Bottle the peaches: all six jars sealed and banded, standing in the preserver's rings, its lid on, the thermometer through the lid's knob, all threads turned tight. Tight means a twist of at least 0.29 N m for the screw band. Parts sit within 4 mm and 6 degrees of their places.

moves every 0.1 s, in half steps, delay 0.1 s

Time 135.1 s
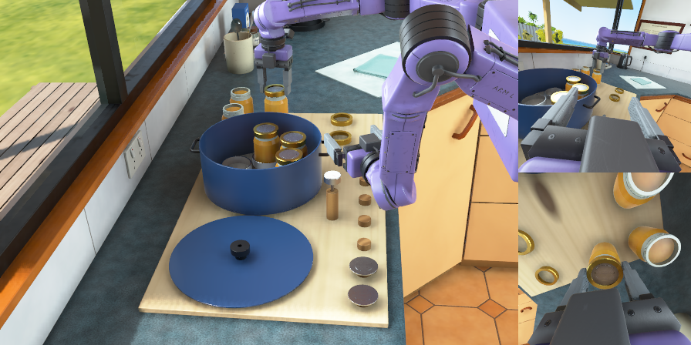C531 R497683653500600500410500544061e581621650 L535661544475500597597500525094e554583460

R502510501500652500500e498490499
R502510501498652499500e498492499
R502510501498652499500
R502510501498652499500
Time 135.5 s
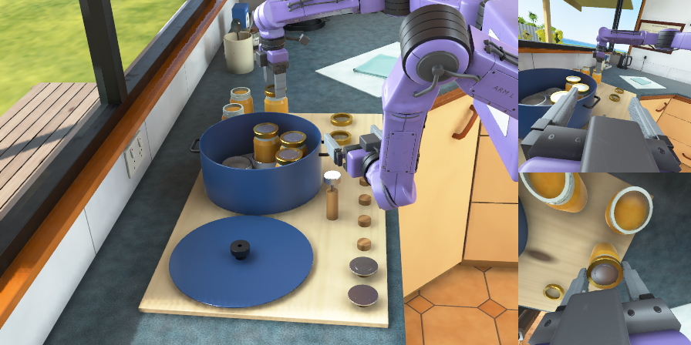C531 R497683653499600500482500598061e581618649 L535661544475500597597500525094e554583460

R502510499498652499500
R502510499498652499500e501486498
R502510499498652499500e501488498
R501510498498652499500e497492497
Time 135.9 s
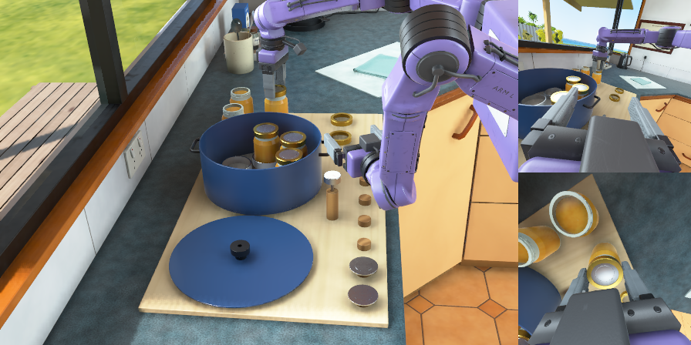C531 R497683653499600500552500585061e581616649 L535661544475500597597500525094e554583460

R501510498498652499500e495490496
R501510498498652499500e495490496
R501510498498644499500e499486496
R501510498498606499500e501494498
